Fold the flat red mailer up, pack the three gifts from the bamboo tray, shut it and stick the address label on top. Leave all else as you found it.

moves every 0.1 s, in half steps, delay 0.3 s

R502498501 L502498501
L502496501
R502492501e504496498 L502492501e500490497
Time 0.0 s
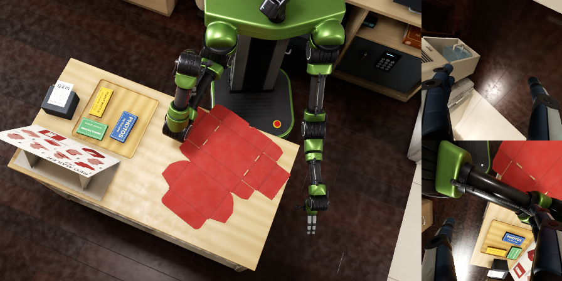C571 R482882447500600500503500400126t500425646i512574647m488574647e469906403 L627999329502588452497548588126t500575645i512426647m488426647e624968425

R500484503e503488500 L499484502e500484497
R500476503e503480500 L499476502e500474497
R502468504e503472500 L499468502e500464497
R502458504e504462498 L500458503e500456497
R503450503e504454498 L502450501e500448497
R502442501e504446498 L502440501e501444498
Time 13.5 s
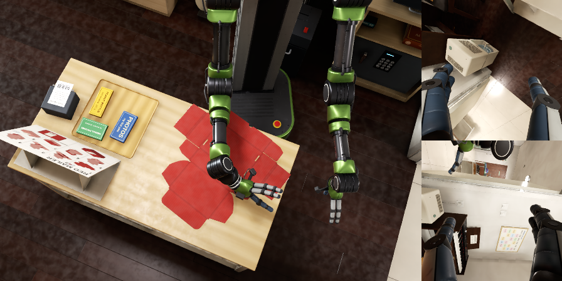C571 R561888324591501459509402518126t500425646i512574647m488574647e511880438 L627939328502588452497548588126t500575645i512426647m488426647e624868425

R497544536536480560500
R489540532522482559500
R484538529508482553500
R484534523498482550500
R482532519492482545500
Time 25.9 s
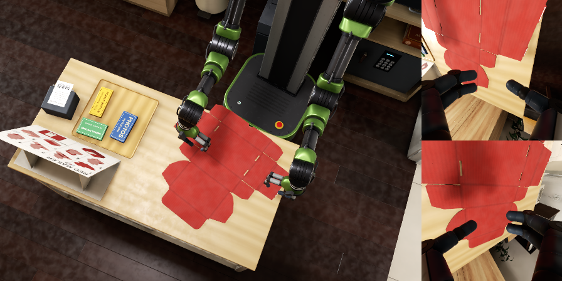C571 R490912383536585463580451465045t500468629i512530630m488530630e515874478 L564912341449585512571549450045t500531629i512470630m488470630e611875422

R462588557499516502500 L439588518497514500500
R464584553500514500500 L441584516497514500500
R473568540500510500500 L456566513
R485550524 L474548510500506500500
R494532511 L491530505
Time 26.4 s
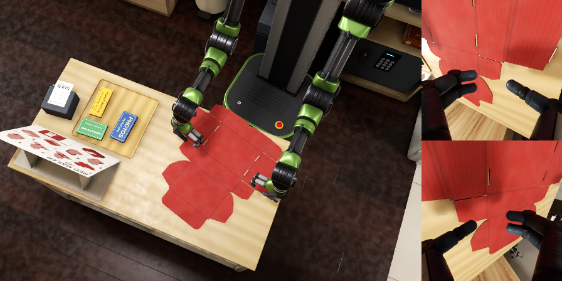C571 R483929393532585459576451457045t500468629i512530630m488530630e515880487 L552929344451585517566549443045t500531629i512470630m488470630e606874423

R501520506 L499520502
R500512503 L502512501
R502506501
hold
hold
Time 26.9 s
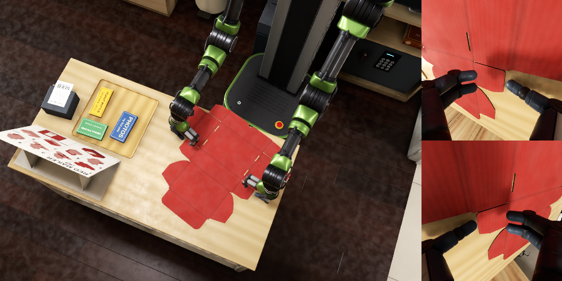C571 R478941399530585457573451453045t500468629i512530630m488530630e515882491 L545941346452585519563549440045t500531629i512470630m488470630e602872421

R502500501t500500501
hold
Rt500499501
L503500503
Lt500501501
hold
Rt500498501 Lt500502501
L500500503
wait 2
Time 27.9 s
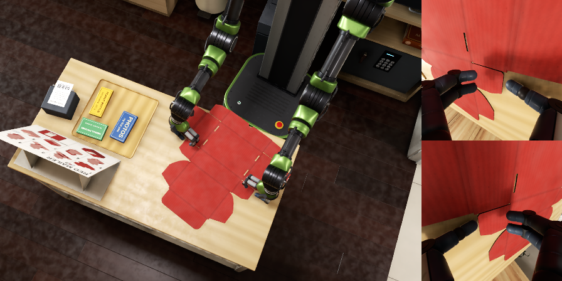C571 R478942399530585457574451453044t500469629i512530630m488530630e515882491 L545942346452585519563549439044t500531629i512470630m488470630e602872421

R518500507 L500500518
R531500510t500498501 L505500535t500503501
R539500509500494500500t500498501 L516500547500494500500
R536500506500490500500 L530500548500488500500
R531502500500484500500t500498501 L545502549500484500500
R528502497498480499500 L553502549502480501500
R526502493498480499500 L555504547502480501500
R523502493498480499500 L550502540502482501500
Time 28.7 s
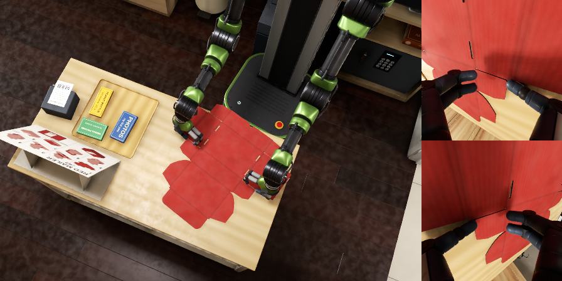C571 R483942400530586458575451455045t500468630i512530630m488530630e518883493 L547942351452586518564548441045t500532630i512470630m488470630e605877427

R506496489t500500501 L537498518502486501500
R489490486 L523492493t500501501
R482490488t500500501 L512490482
R485490490t500501500
Rt500501499 Lt500499499
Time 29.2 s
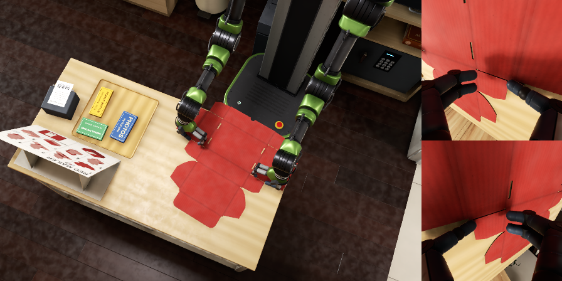C571 R487941399535586462579452463046t500467630i512530630m488530630e518883492 L556942358450586512570548448045t500532629i512470630m488470630e612884438

hold
hold
Lt500499500
R499498502500500497500 L500498497500502503500
R491496498491498482500 L497494487510506516500
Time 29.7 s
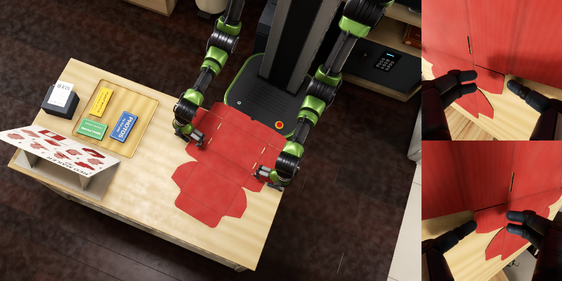C571 R484940397536585462580451465045t500468630i512530630m488530630e517882490 L558941356449585511571549450046t500532630i512470630m488470630e613884436

R481490495481496466500 L493490477519510534500
R474486491474494453500 L492486468527514546500
R471484492471494450500 L491486464529514550500
R479498494476496463500 L494496472521510538500
R488510498486498479500 L497508485
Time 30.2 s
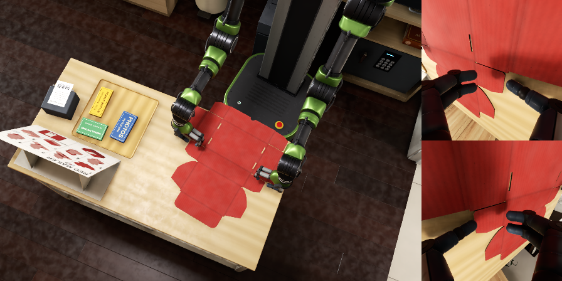C571 R484940397542581460577444468045t500468630i512530630m488530630e515881490 L557940355444581516567556451045t500531630i512470630m488470630e613882433

R497514500 L500512497
hold
hold
hold
L500506503502500501500t500502500
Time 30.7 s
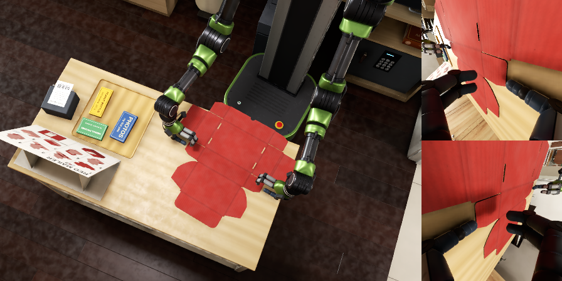C571 R480939395560564452562425478045t500469629i512530630m488530630e507878489 L556939350429564529549575456044t500531629i512470630m488470630e614876423

Rt500498501
Rt500497501 Lt500503501
hold
L499504504t500504501
R507504498t500496501 L495504506
R512504494 L490504510
R516504493 L486504511t500504501
R519504492 L484504513
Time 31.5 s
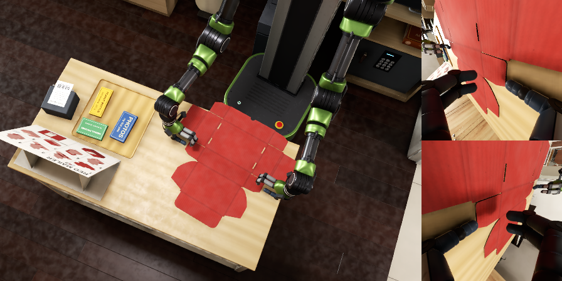C571 R480940395559564451563425478043t500470629i512530630m488530630e507878488 L556940350429564529549575455043t500530629i512470630m488470630e614876422

Rt500497502 Lt500503502
L492506509
hold
R507504501 L496504507
R508498499 L495498506
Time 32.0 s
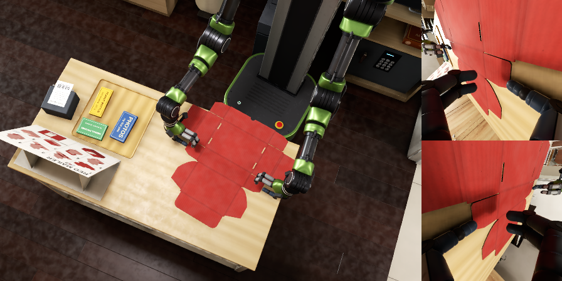C571 R482939393559564451563425478045t500468629i512530630m488530630e508878488 L554939351429564529549575455045t500532629i512470630m488470630e613877423

R508490499 L494490508
R510482498 L494482508
R510476498 L492476509500500500500t500501501
R511468496502500504500t500501500 L490468510498500496500t500498500
R517462495504502508500t500504500 L487464513495498491500t500496500
R522460492507502513500t500505499 L482460516492498488500t500495499
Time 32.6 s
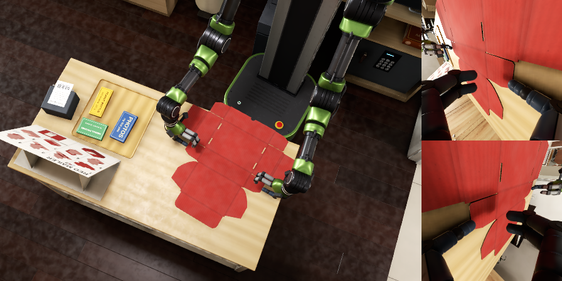C571 R482938393560564452563425478048t500465631i512530630m488530630e508878488 L553938351429564529549575455049t500535630i512470630m488470630e613877424

R527462489509502515500t500506499 L478462518491498485500t500494499
R527468486507502513500t500507499 L475466518493498487500t500493499
R524474489507502511500t500507499 L477474515495498491500t500493499
R507486498500500500500 L495486506500500500500
R488496511495498491500 L514498496505502509500
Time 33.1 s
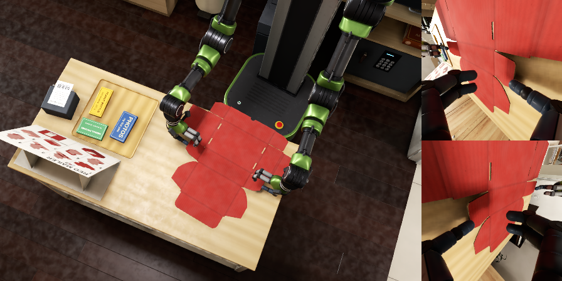C571 R484932392555569453567430475049t500465630i512530630m488530630e511879488 L552932352432569526554570453049t500535630i512470630m488470630e612879427

R471516523491498482500 L533516485510504516500
R462532528488496480500t500499500 L540532479512504520500t500501500
R468548523t500498500 L535548482t500503500
R479556516495498491500t500497500 L524556489
R491546508 L511546496
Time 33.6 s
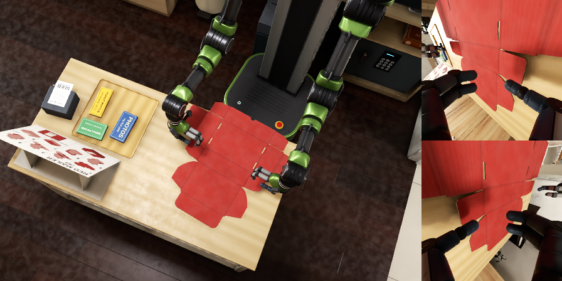C571 R484929392555569453567430475042t500471629i512530630m488530630e511879488 L551929352433569526554570453042t500529629i512470630m488470630e612879427

hold
hold
hold
hold
L490460515501500498500
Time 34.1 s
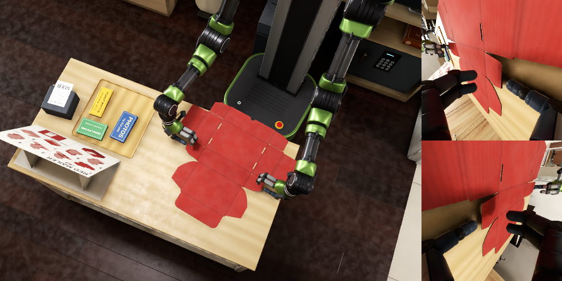C571 R480938395560563452562425479045t500469629i512530630m488530630e507878489 L556938350429563530548575455045t500531629i512470630m488470630e614877423

R501498498 L476426532503500497500
L451426563505498494500
L428452591506498489500
R502498501 L412482611509500486500
L404496618510500485500
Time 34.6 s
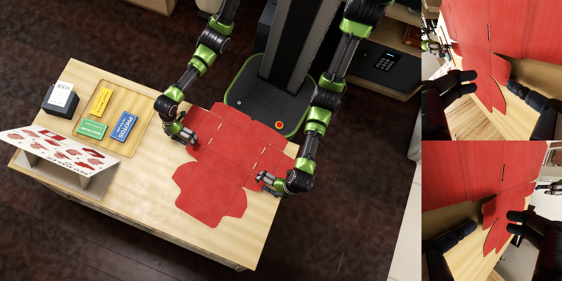C571 R480938395560564452562425479045t500468629i512530630m488530630e507878489 L554933352429564530549575456045t500531629i512470630m488470630e614877424

L401504621513500484500
L404510618513500484500
L416538607510500488500
L432562587508500491500
L456566557505500494500
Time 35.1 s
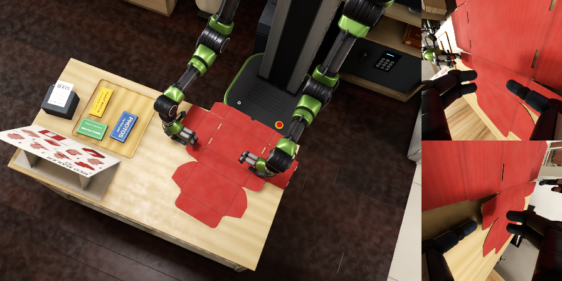C571 R480938395560563452562425479045t500468629i512530630m488530630e507878488 L539929371434568532556573460045t500531629i512470630m488470630e609882435

L478552531
L493534512
L499522504
hold
L500512503t500503502
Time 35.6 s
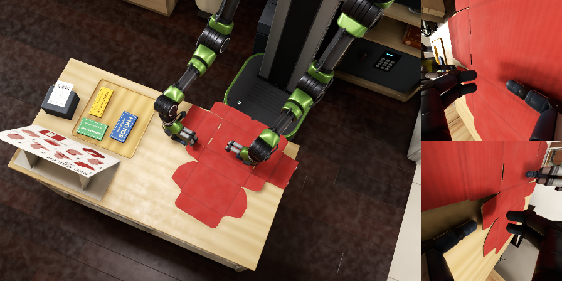C571 R480938395560563452562425479045t500468629i512530630m488530630e507878488 L526939386439571536561571464044t500531629i512470630m488470630e604883440

Lt500505503
Lt500506503
Lt500507503
Lt500508504
Lt500509504
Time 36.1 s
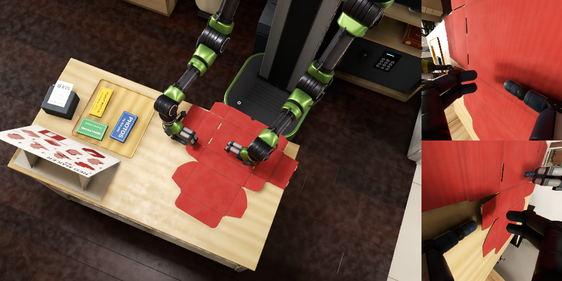C571 R480938395560563452562425479045t500468629i512530630m488530630e507878488 L526940386440572535562569463041t500527627i512470630m488470630e603883440

Lt500510504
Lt500511505
R501500498
Lt500512505
Lt500513505
hold
Lt500514505
Lt500515505
hold
R505502497 Lt500516505
R513504490
R524506483 Lt500517505
R532504480
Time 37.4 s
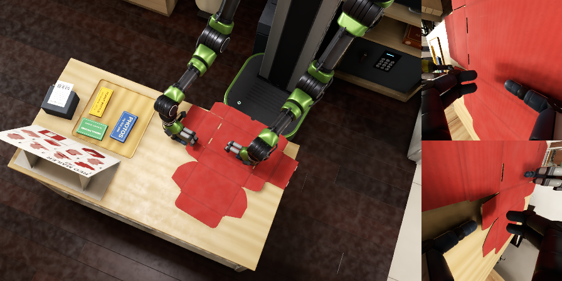C571 R480938395560563451562425479045t500468629i512530630m488530630e507878488 L526940386440572535562569463042t500529629i512470630m488470630e603883440

R535492479 Lt500518504
R534474481
R532458480 Lt500518504
R532448480 Lt500519504
R539448478
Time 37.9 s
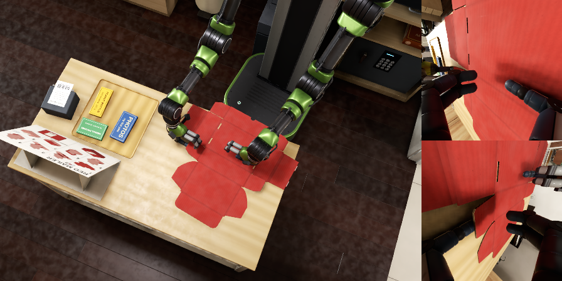C571 R485939391560563452562425479045t500468629i512530630m488530630e508877487 L526940386440572535562569463043t500530629i512470630m488470630e603883440

R546452473
R552462470t500501500 Lt500519504
R558472467
R559486466
R560502464
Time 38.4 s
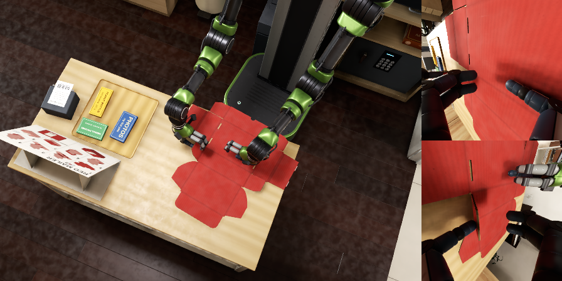C571 R492930387560564451562425478046t500467630i512530630m488530630e511878486 L526940386440572535562569463044t500531629i512470630m488470630e603883440

R555518467t500502500 Lt500520504
R547532471
R536540478
R525546485
R513544493
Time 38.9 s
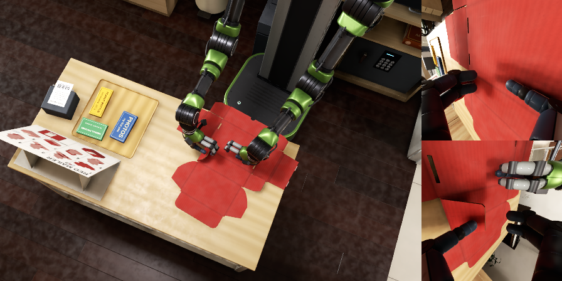C571 R503928381560564451562425479045t500468630i512530630m488530630e515877483 L526940386440572535562569463044t500531629i512470630m488470630e603883440

R503538500t500499500
R496528502 Lt500520504
hold
R496498502t500498500 Lt500521504
R496474502
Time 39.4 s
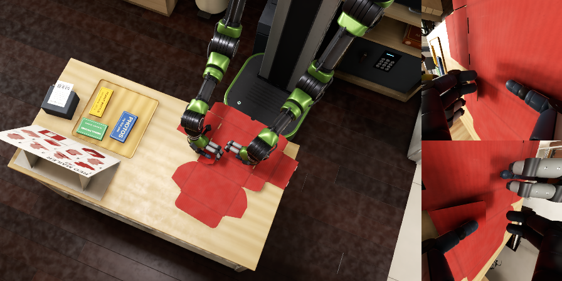C571 R507936378560563452562425479043t500470629i512530630m488530630e517877481 L526940386440572535562569463044t500531629i512470630m488470630e603882440

R488454508t500498501 Lt500521505
R472444516
R452450528
R434464539
R443474554500512497500 Lt500521504
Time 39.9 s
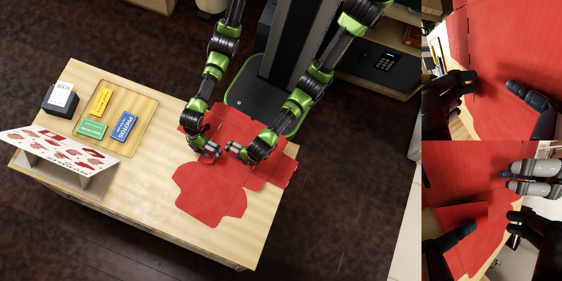C571 R506933379560564451562425479045t500468630i512530630m488530630e516877482 L526940386440572535562569463044t500531629i512470630m488470630e603882440

R479476570501534496500t500501499
R520474583501558493500
R549474592502572491500
R565478594503578490500
R572484592503580490500
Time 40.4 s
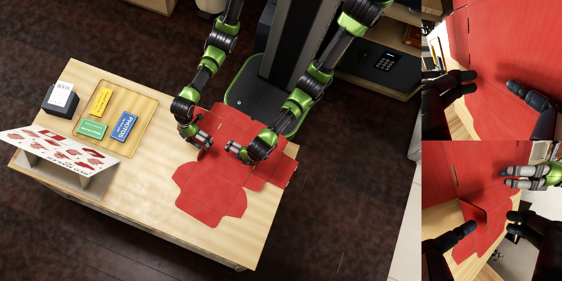C571 R496927387558563448560424475046t500468630i512530630m488530630e515880488 L526939386440572535562569463045t500531629i512470630m488470630e603882440

R579492587502580488500
R585500582502580488500
R588506579502580488500
R590508576502578488500
R590510573502580491500
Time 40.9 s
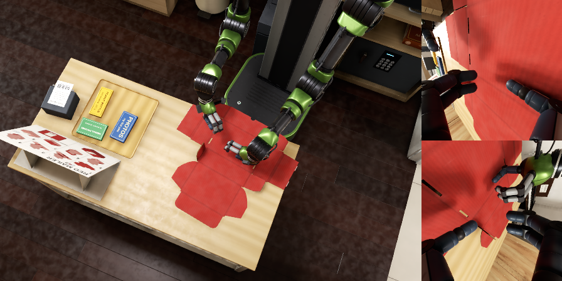C571 R509923406525561425533422447045t500469629i512530630m488530630e530892514 L526939386440572535562569463045t500532630i512470630m488470630e603882440

R588512572502580491500
R590516570502580491500
R587522571502580488500
R580544563500570490500 Lt500521504
R566580552502552491500
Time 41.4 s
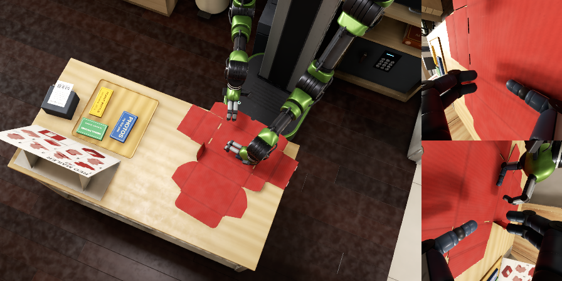C571 R524924419491562422500422438045t500469629i512530630m488530630e537894535 L526939386440572535562569463045t500532630i512470630m488470630e603882440

R547602538501532496500
R526602521
R511580509
R503548503
R500524500501500498500
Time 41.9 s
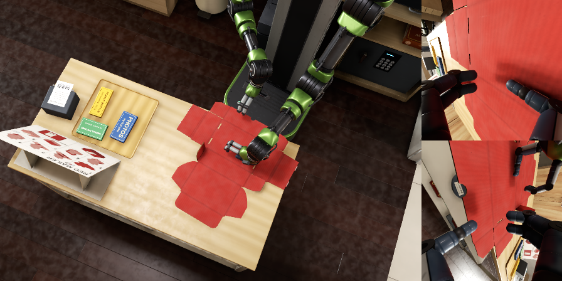C571 R538936431461564433469423444045t500469629i512530630m488530630e535893542 L526939386440572535562569463045t500532630i512470630m488470630e603882440

hold
hold
hold
hold
hold
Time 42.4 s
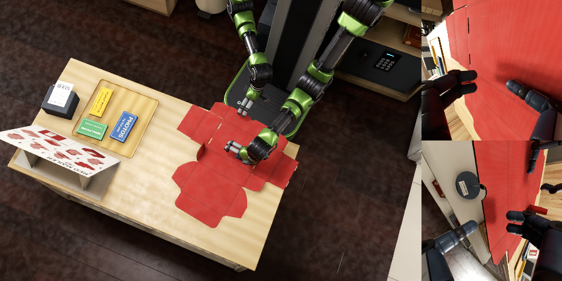C571 R539945432461564434468423445045t500469629i512530630m488530630e534893542 L526939386440572535562569463045t500532630i512470630m488470630e603882440

hold
R500500497
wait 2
R496502486
R491502477
R484502466
R481498464
R484486472
R491474482
